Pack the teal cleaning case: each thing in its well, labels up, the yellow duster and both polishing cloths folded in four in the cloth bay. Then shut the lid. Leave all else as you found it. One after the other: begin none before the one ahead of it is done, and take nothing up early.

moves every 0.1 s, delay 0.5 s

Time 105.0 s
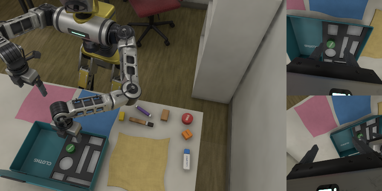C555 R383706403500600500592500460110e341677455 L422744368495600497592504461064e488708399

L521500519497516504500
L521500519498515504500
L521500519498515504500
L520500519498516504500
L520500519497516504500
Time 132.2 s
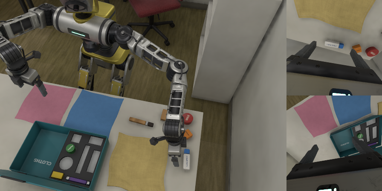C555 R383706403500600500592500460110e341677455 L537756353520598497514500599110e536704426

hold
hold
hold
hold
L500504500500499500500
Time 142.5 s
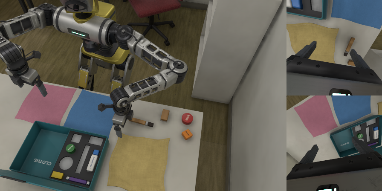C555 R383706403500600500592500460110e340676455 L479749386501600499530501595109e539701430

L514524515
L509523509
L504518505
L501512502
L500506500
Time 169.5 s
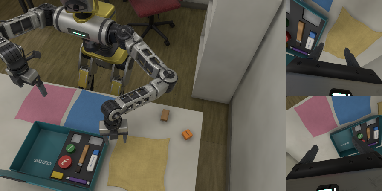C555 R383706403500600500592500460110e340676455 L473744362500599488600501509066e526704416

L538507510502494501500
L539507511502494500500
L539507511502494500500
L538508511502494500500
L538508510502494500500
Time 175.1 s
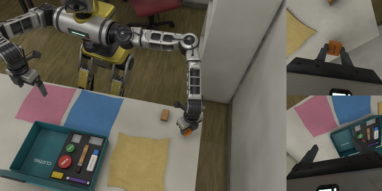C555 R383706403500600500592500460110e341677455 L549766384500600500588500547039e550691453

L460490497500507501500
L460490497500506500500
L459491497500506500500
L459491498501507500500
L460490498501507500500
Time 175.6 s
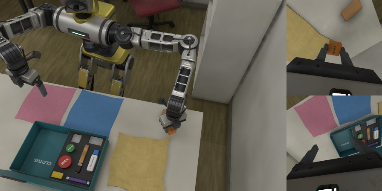C555 R383706403500600500592500460110e341677455 L529759383500600500593500537039e550691451

L460490497500506500500
L460490497500506501500
L460491497500507501500
L459492497500507500500e484507473
L459494497500507500500
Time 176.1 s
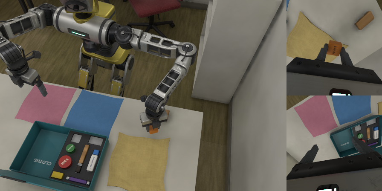C555 R383706403500600500592500460110e341677455 L505753381500600500597500524039e546696441

L459495497500506500500
L459498497500506500500
L458499497500507500500
L458500497500507500500
L459500497500506501500
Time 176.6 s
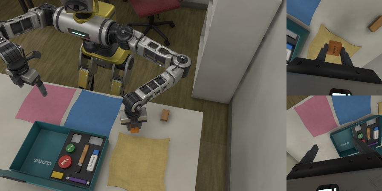C555 R383706403500600500592500460110e341677455 L483748380500600500599500512039e537701427

L459501497500507501500
L459501497499507500500
L458501497499507500500
L458501497500506500500
L459501497500506500500
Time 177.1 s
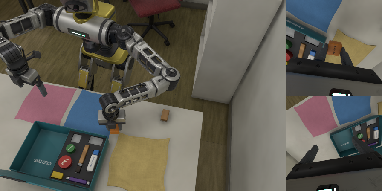C555 R383706403500600500592500460110e341677455 L461748378500600501600500500039e523705413

L459501497500507500500
L460501498500507501500
L461502498500506501500e466496491
L467506498499505500500e471498494
L475510498499504500500
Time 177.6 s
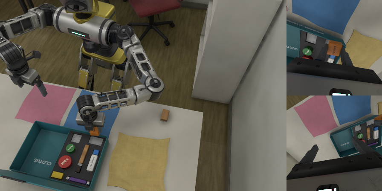C555 R383706403500600500592500460110e341677455 L439748376500600500599500488039e504708404

L484517499500503501500
L492519499
L497517499
L499512500
L500507500
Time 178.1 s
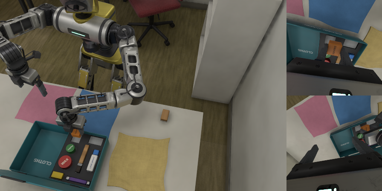C555 R383706403500600500592500460110e341677455 L421751375501600500598500478039e488708399

L500502500
hold
hold
L500503501
L500507501500501499500
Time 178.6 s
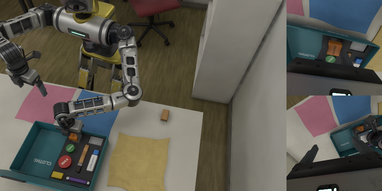C555 R383706403500600500592500460110e341677455 L419758375500600500597500477039e486711400

L501509501
L500508501
L500508501
L500507500
hold
L500501500
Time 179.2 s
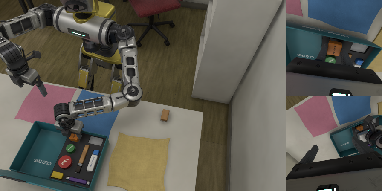C555 R383706403500600500592500460110e341677455 L419760375500600500597500476039e486712400

hold
hold
L500500500500500500515
L500500500500500500513
hold
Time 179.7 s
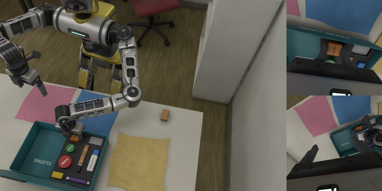C555 R383706403500600500592500460110e341677455 L419763376500600500597500476039e486714400

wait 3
L500495500
L500488500
L500480500
L500474500
L503468501500499500500
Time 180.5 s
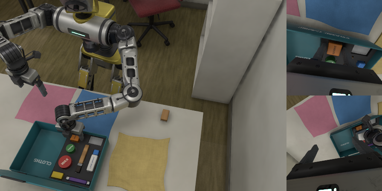C555 R383706403500600500592500460110e341677455 L419764376501600500597500476052e486714400

L508465503500497500500
L520472507500492500500e519488501
L531483510500487500500e530492504
L537493512500485500500e535497507
L539498513501484500500
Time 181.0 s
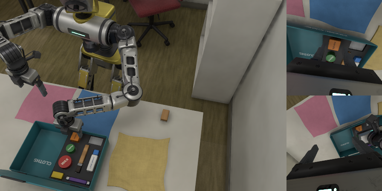C555 R383706403500600500592500460110e341677455 L419752376500600500597500476052e486709399

L539500513501484500500
L539500513500484500500
L539500513500484499500
L539501514501484499500
L539501514501484500500
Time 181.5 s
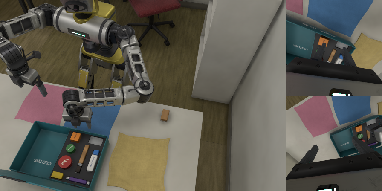C555 R383706403500600500592500460110e341677455 L433744380500600500600500495052e497706401

L540500513500484500500
L540500513500484500500
L539500513500484500500
L539501513501484500500
L539501513501484500500
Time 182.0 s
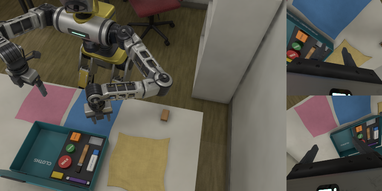C555 R383706403500600500592500460110e341677455 L456744388500600500596500528052e522705412

L539503514500484500500
L539505513500484499500
L538508513500484499500
L538510513500484500500
L538511513500485500500
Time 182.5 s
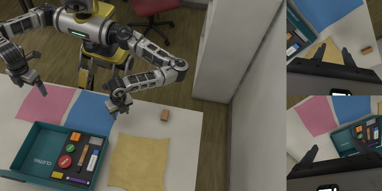C555 R383706403500600500592500460110e341677455 L474744394500600500585500552052e536702426

L538512513501485500500
L537512512500485500500e507488537
L537512512500485500500
L537513513500485500500
L537514513500485500500
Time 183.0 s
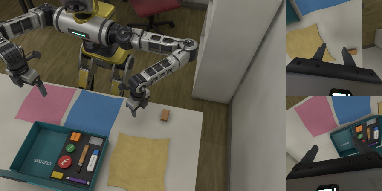C555 R383706403500600500592500460110e341677455 L495748401500600500566500575052e548694447

L535515511500486500500
L531518510500487500500
L522521507500491499500
L512522504500495499500
L504518502
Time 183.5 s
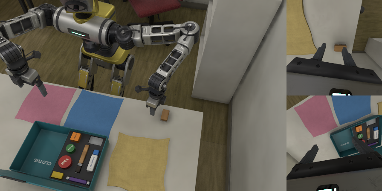C555 R383706403500600500592500460110e341677455 L517756409500600500540500591052e552685470

L501513501
L500507500
hold
hold
hold
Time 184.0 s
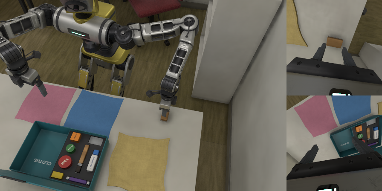C555 R383706403500600500592500460110e341677455 L527766412500600500527500596052e551683474

L500501500500500500525
L500503500
L500505500e501504500
L500505500
L500505500
L500505500
L500506500
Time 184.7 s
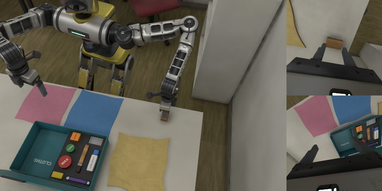C555 R383706403500600500592500460110e341677455 L527768412500600500527500596066e552683473

L500507500
L500510500
L500512500
L500512500
L500509500
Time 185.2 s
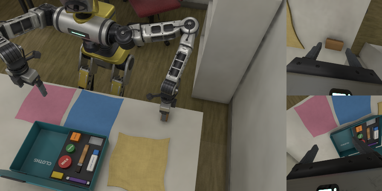C555 R383706403500600500592500460110e341677455 L527771412500600500527500596077e552684472

L500505500
L500502500
hold
hold
L500500500500500501495
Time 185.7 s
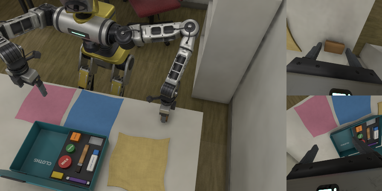C555 R383706403500600500592500460110e341677455 L527776412500600500527500596077e552685469

hold
L500500500500500500495
hold
L500500500500500500495
hold
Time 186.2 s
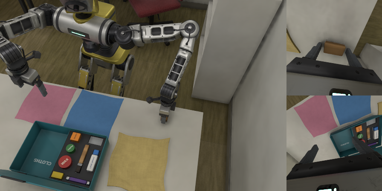C555 R383706403500600500592500460110e341677455 L527777412500600500527500596074e552685469

L500500500500500500495
hold
L500500500500500500495
hold
hold
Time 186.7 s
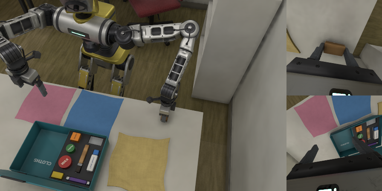C555 R383706403500600500592500460110e341677455 L527777412500600500527500596062e552685469

L500494500
L500488500
L499480500
L497475499500501500500
L491472495500505500500
L482473491500510500500e501505496
L475478488500513500500
L471482486500515500500
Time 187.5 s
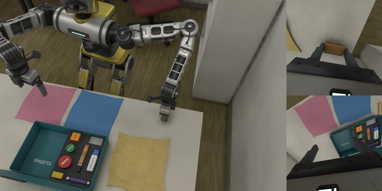C555 R383706403500600500592500460110e341677455 L527774412500600500527500596061e552684471

L469485486501516500500
L469486485500516500500
L469486485500516500500
L469485485500516500500
L469485485500516500500
